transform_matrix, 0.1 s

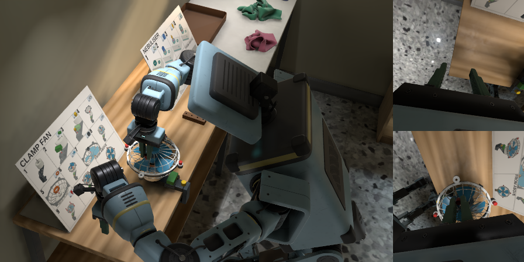R 487 55 194, 0 -1 -100, 98 -18 0, 11. L 530 311 152, 1 0 -100, -17 -99 0, 53. Base. Camera 229 1087 1303, 7 -73 -68, -98 -17 8
right matrix: 0.180 0.984 -0.004 0.487 0.984 -0.180 -0.013 0.055 -0.013 -0.002 -1.000 0.194; gripper: 0.011
left matrix: 0.985 -0.172 0.006 0.530 -0.172 -0.985 -0.002 0.311 0.006 0.001 -1.000 0.152; gripper: 0.053
base: 0.000 0.000 0.000

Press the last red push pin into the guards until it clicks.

right matrix: 0.171 0.985 -0.001 0.494 0.985 -0.171 -0.003 0.084 -0.004 -0.001 -1.000 0.174; gripper: 0.000
left matrix: 0.985 -0.172 0.005 0.530 -0.172 -0.985 -0.002 0.311 0.005 0.001 -1.000 0.152
